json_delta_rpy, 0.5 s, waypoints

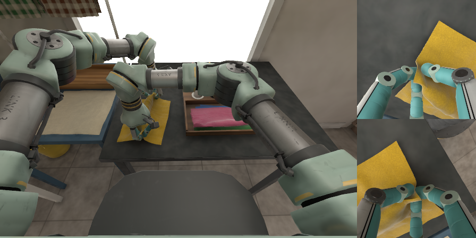R 413 143 40, -9 1 -100, -40 92 4, 3, tips 0 -12 145, 3 2 143, -11 6 144. L 641 120 41, 7 -1 -100, -60 -80 -4, 3, tips 0 17 145, 1 1 143, -9 -5 144. Base. Head 0 50. Camera 104 1 511, 64 0 -77, 0 -100 0

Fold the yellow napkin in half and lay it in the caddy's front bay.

{"right": {"position": {"x": 0.3, "y": -0.1, "z": 17.0}, "grip": 0.00, "thumb": {"thumb_x": 0.0, "thumb_y": 5.7, "thumb_z": -2.2}, "index": {"index_x": -7.0, "index_y": -3.7, "index_z": -3.8}, "middle": {"middle_x": 6.0, "middle_y": -3.1, "middle_z": -3.1}}, "left": {"position": {"x": 0.1, "y": 0.2, "z": 16.8}, "rotation": {"roll": 0.1, "pitch": 0.0, "yaw": 0.0}, "grip": 0.00, "thumb": {"thumb_x": 0.0, "thumb_y": -4.9, "thumb_z": -2.1}, "index": {"index_x": -7.0, "index_y": 2.0, "index_z": -4.0}, "middle": {"middle_x": 6.8, "middle_y": 2.9, "middle_z": -3.4}}, "base": {"forward": 0.1, "left": 0.1, "turn_left": 0.0}}
